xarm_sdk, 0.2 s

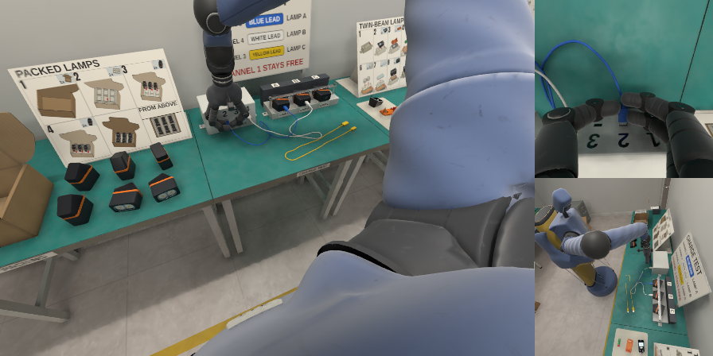R 730 -282 50, 12 0 -99, 27 96 3, 4, tips 0 -17 160, 15 5 160, -15 15 161. Base. Camera 120 -48 518, 53 -35 -77, -56 -83 0
arm.set_servo_cartesian([729.7, -281.8, 50.2, 178.3, 6.8, 164.3])
arm.set_gripper_position(23)
arm.move_thumb(0.0, -16.6, 159.8)
arm.move_index(15.2, 4.8, 160.2)
arm.move_middle(-15.2, 15.0, 161.0)
base.move(0.0, 0.0, 0.0)

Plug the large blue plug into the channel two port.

arm.set_servo_cartesian([732.9, -282.1, 50.0, 178.2, 6.6, 164.5])
arm.set_gripper_position(0)
arm.move_thumb(0.0, -12.4, 157.4)
arm.move_index(15.2, 2.9, 159.4)
arm.move_middle(-15.2, 10.9, 159.1)
